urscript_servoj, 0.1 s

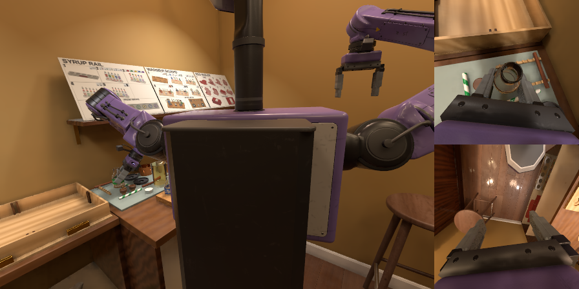R joints 163 60 56 101 13 -152 103, 378 -312 425, 0 0 -100, 0 100 0, 94. L joints 151 61 -13 90 -59 -98 -7, 316 666 70, -50 48 -72, 69 72 0, 49. Torso joints 756. Base. Camera -384 -52 428, 93 28 -23, 28 -96 -4
servoj([2.8494, 1.0404, 0.9709, 1.7657, 0.2311, -2.6614, 1.8015]) # right
rq_move(0) # right
servoj([2.6319, 1.0633, -0.2285, 1.5681, -1.0382, -1.7126, -0.1299]) # left
rq_move(123) # left
set_torso([0.756])
set_base([0.000, 0.000, 0.0000])

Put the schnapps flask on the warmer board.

servoj([2.8501, 1.0387, 0.9699, 1.7624, 0.2332, -2.6633, 1.8009]) # right
servoj([2.6642, 0.9638, -0.1606, 1.6097, -0.9293, -1.8132, -0.1095]) # left
rq_move(155) # left
set_torso([0.755])
set_base([0.000, 0.000, 0.0001])
